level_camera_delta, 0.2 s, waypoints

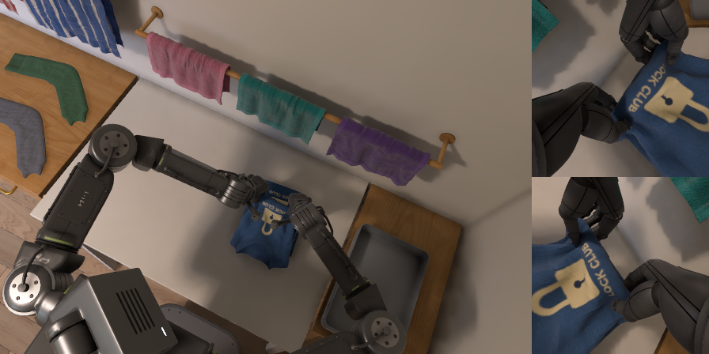R 159 1086 397, -1 100 -7, 1 7 100, 5, tips 13 35 103, 15 53 105, 3 52 105, -11 49 103, -24 47 92. L 56 1086 439, -5 100 -6, -66 -7 -75, 1, tips 18 -37 102, 17 -53 106, 3 -49 105, -11 -45 102, -23 -46 91. Base. Camera 1999, 7 90 43, 100 -8 0

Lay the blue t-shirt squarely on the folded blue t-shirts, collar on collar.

R503505505500500500495t504525486i502482493m500491496r500498499l500500500 L502505505499500500499t498477487i500519492m501507496r500500500l500500500 B500500500
